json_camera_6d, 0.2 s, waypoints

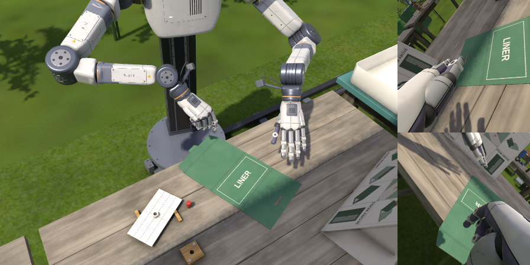R 19 -23 1181, 13 69 71, 82 32 -46, 47, tips 16 4 125, 15 88 125, 6 44 74, -10 40 66, -21 39 60. L 280 26 1139, 0 73 68, 6 -68 73, 31, tips 55 -104 74, 27 -145 95, 4 -153 102, -18 -145 98, -40 -120 88. Base. Camera 923, -1 -67 -74
{"right": {"position": [0.019, -0.023, 1.181], "rotation": [0.551, -0.648, 0.526, 0.824, 0.324, -0.464], "gripper": 0.047, "thumb": [0.016, 0.004, 0.125], "index": [0.015, 0.088, 0.125], "middle": [0.006, 0.044, 0.074], "ring": [-0.010, 0.040, 0.066], "little": [-0.021, 0.039, 0.060]}, "left": {"position": [0.280, 0.026, 1.139], "rotation": [-0.998, -0.035, 0.043, 0.056, -0.677, 0.733], "gripper": 0.031, "thumb": [0.055, -0.104, 0.074], "index": [0.027, -0.145, 0.095], "middle": [0.004, -0.153, 0.102], "ring": [-0.018, -0.145, 0.098], "little": [-0.040, -0.120, 0.088]}, "base": [0.000, 0.000, 0.000]}

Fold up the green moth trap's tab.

{"right": {"position": [-0.005, 0.003, 1.174], "rotation": [0.548, -0.716, 0.433, 0.793, 0.279, -0.542], "gripper": 0.034, "thumb": [0.015, 0.015, 0.124], "index": [0.015, 0.076, 0.125], "middle": [0.006, 0.044, 0.074], "ring": [-0.010, 0.040, 0.066], "little": [-0.021, 0.039, 0.059]}, "left": {"position": [0.264, 0.036, 1.151], "rotation": [-0.981, -0.140, 0.137, 0.196, -0.666, 0.720], "gripper": 0.031, "thumb": [0.055, -0.104, 0.074], "index": [0.027, -0.145, 0.096], "middle": [0.005, -0.154, 0.102], "ring": [-0.018, -0.145, 0.098], "little": [-0.040, -0.123, 0.085]}, "base": [0.000, 0.000, 0.000]}
